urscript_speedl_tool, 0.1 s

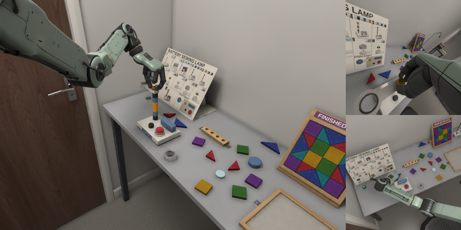R -76 481 992, 2 100 -1, 94 -3 -35, 22, tips 20 35 149, 31 76 150, 7 75 150, -14 51 67. Base. Camera 704, 1 54 84, 100 -2 0

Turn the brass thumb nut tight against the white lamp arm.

speedl(in_tool([0.000, 0.000, 0.000, 0.02, 0.06, -1.34]), a=5)
rq_move(190)
set_thumb([0.000, 0.000, 0.000])
set_index([0.000, 0.000, 0.000])
set_middle([0.000, 0.000, 0.000])
set_ring([0.000, 0.000, 0.000])
set_base([0.000, 0.000, 0.00])
